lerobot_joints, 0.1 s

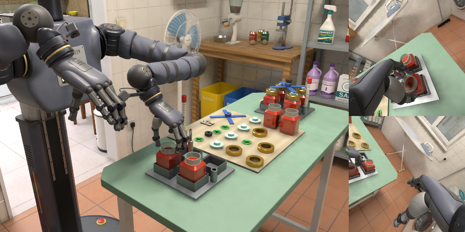R joints 78 59 -48 120 -103 91 -145, 490 -225 287, 1 0 -100, 94 34 0, 96, tips 15 -12 123, 21 106 124, 4 106 125, -13 107 122, -28 104 102. L joints 74 27 -84 120 40 -99 92, 476 39 100, 0 0 -100, -100 -9 0, 57, tips 14 -11 124, 24 -82 125, 6 -82 126, -10 -41 62, -22 -40 56. Torso joints 688. Base. Camera 990 -634 557, -54 74 -39, 81 59 -1
{"right_j1.pos": 77.7, "right_j2.pos": 58.8, "right_j3.pos": -48.2, "right_j4.pos": 120.1, "right_j5.pos": -103.1, "right_j6.pos": 90.7, "right_j7.pos": -144.7, "right_grip.pos": 100, "right_thumb_x.pos": 14.9, "right_thumb_y.pos": -12.0, "right_thumb_z.pos": 123.1, "right_index_x.pos": 21.1, "right_index_y.pos": 105.6, "right_index_z.pos": 124.2, "right_middle_x.pos": 3.9, "right_middle_y.pos": 106.3, "right_middle_z.pos": 125.3, "right_ring_x.pos": -12.5, "right_ring_y.pos": 106.7, "right_ring_z.pos": 121.6, "right_little_x.pos": -28.2, "right_little_y.pos": 104.4, "right_little_z.pos": 102.2, "left_j1.pos": 73.7, "left_j2.pos": 26.5, "left_j3.pos": -83.7, "left_j4.pos": 120.2, "left_j5.pos": 39.6, "left_j6.pos": -99.4, "left_j7.pos": 92.1, "left_grip.pos": 59, "left_thumb_x.pos": 14.4, "left_thumb_y.pos": -10.7, "left_thumb_z.pos": 124.3, "left_index_x.pos": 24.0, "left_index_y.pos": -82.5, "left_index_z.pos": 125.2, "left_middle_x.pos": 6.4, "left_middle_y.pos": -82.5, "left_middle_z.pos": 125.6, "left_ring_x.pos": -9.9, "left_ring_y.pos": -41.5, "left_ring_z.pos": 62.0, "left_little_x.pos": -21.9, "left_little_y.pos": -40.0, "left_little_z.pos": 55.7, "t1.pos": 688.3, "forward.pos": 0.0, "left.pos": 0.0, "turn_left.pos": 0.0}

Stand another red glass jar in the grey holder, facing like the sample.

{"right_j1.pos": 77.7, "right_j2.pos": 58.9, "right_j3.pos": -48.2, "right_j4.pos": 120.1, "right_j5.pos": -103.1, "right_j6.pos": 90.6, "right_j7.pos": -144.7, "right_grip.pos": 100, "right_thumb_x.pos": 14.9, "right_thumb_y.pos": -12.0, "right_thumb_z.pos": 123.1, "right_index_x.pos": 21.1, "right_index_y.pos": 105.6, "right_index_z.pos": 124.3, "right_middle_x.pos": 3.9, "right_middle_y.pos": 106.3, "right_middle_z.pos": 125.3, "right_ring_x.pos": -12.6, "right_ring_y.pos": 106.7, "right_ring_z.pos": 121.6, "right_little_x.pos": -28.2, "right_little_y.pos": 104.3, "right_little_z.pos": 102.2, "left_j1.pos": 75.3, "left_j2.pos": 26.5, "left_j3.pos": -83.6, "left_j4.pos": 120.6, "left_j5.pos": 41.3, "left_j6.pos": -99.7, "left_j7.pos": 92.4, "left_grip.pos": 60, "left_thumb_x.pos": 14.5, "left_thumb_y.pos": -10.9, "left_thumb_z.pos": 124.4, "left_index_x.pos": 23.9, "left_index_y.pos": -82.7, "left_index_z.pos": 125.2, "left_middle_x.pos": 6.4, "left_middle_y.pos": -82.7, "left_middle_z.pos": 125.6, "left_ring_x.pos": -9.9, "left_ring_y.pos": -41.7, "left_ring_z.pos": 63.2, "left_little_x.pos": -20.9, "left_little_y.pos": -39.7, "left_little_z.pos": 57.1, "t1.pos": 688.4, "forward.pos": 0.0, "left.pos": 0.0, "turn_left.pos": 0.0}
